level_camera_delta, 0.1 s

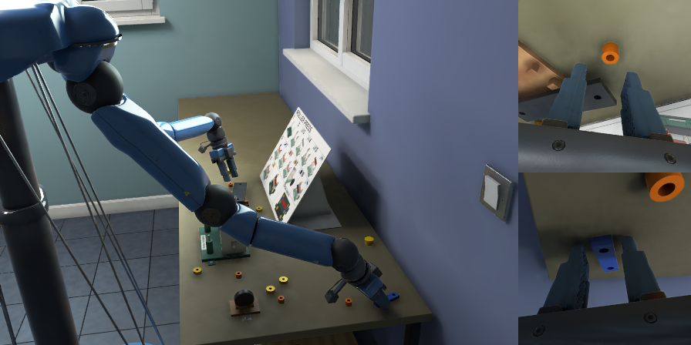R 284 847 1032, 49 82 29, -51 1 86, 34. L -139 821 1755, 28 94 -20, 60 -1 80, 36. Base. Camera 868, -1 42 91, 100 3 0

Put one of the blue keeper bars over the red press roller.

R500500500500500500478 B500500500
